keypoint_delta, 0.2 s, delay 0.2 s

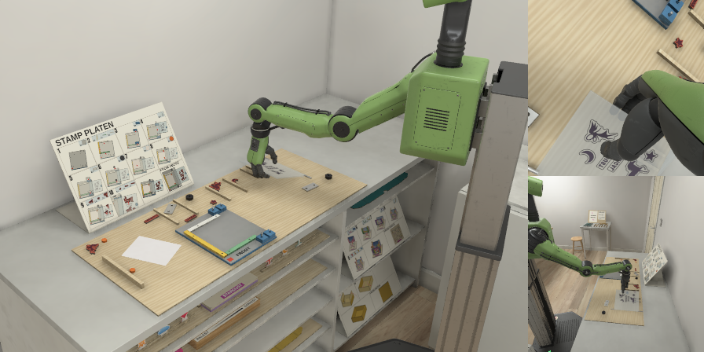R 36 997 1841, 41 80 44, -54 60 -59, 41, tips 15 19 125, 23 75 125, 6 75 125, -10 40 66. Base. Camera 1067, 1 49 87, 100 -2 0

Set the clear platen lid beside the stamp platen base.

R513460514500498500506495507t501500499i501499500m501500499r500500500 B500500500
